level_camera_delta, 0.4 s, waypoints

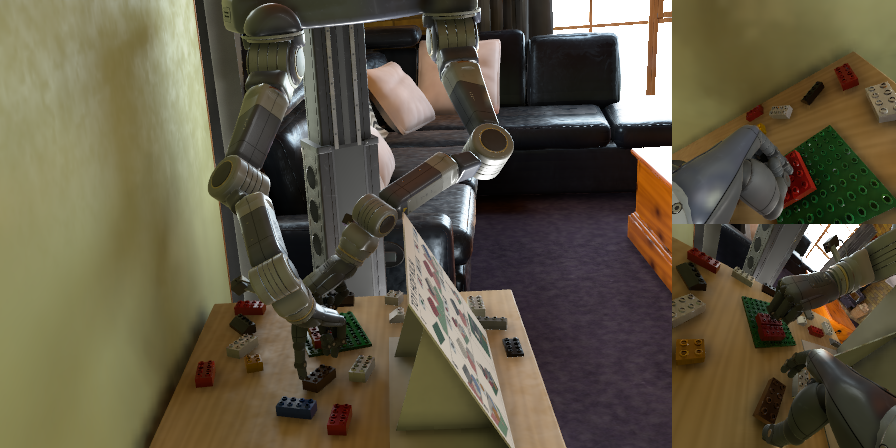R -91 731 1386, 0 100 0, 54 0 84, 76, tips 15 1 124, 24 92 125, 7 92 126, -10 40 66, -22 39 60. L -79 730 1557, 0 100 1, 97 0 24, 0, tips 21 -44 80, 18 -48 125, 6 -44 74, -10 -40 66, -22 -39 60. Base. Camera 777, -2 32 95, 100 8 0

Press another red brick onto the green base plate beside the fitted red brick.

R501500501500500500501t501500500i500501500m500500500r500500499l500500500 L501508500500500500500t501499501i499499500m500500500l501500500 B500500500
